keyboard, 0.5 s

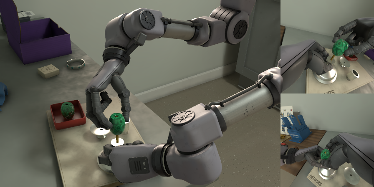R -52 428 589, 35 78 -52, -83 0 -56, 30, tips 15 25 124, 23 71 125, 5 70 125, -12 43 55, -28 40 51. L -53 503 579, -32 50 80, 93 3 36, 16, tips 15 -30 124, 21 -58 125, 5 -64 126, -12 -43 56, -28 -40 51. Base. Camera 562, 0 52 85, 100 0 0

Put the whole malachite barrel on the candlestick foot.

R> a1 f30 z2 thumb -1 -15 4 index 1 7 1 middle 0 8 2 L> x15
